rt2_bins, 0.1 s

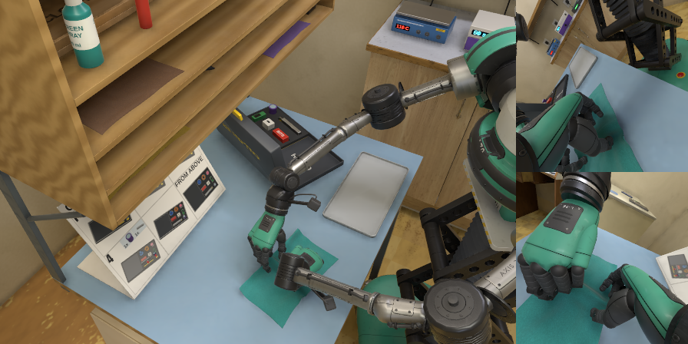R 547 103 836, -18 14 -97, 58 81 1, 23, tips 15 20 125, 15 72 126, 7 43 74, -10 41 66, -22 39 59. L 475 150 835, 18 -13 -98, 58 81 0, 26, tips 14 -20 125, 14 -77 126, 6 -44 74, -10 -40 66, -21 -39 59. Base. Camera 536 775 1846, 6 -70 -71, -100 -8 0

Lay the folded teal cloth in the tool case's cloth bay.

0 128 128 129 128 128 128 218 128 129 128 128 128 128 128 128 128 128 128 128 128 128 128 128 128 128 128 128 128 234 128 128 128 128 128 128 128 128 128 128 128 128 128 128 128 128 128 128
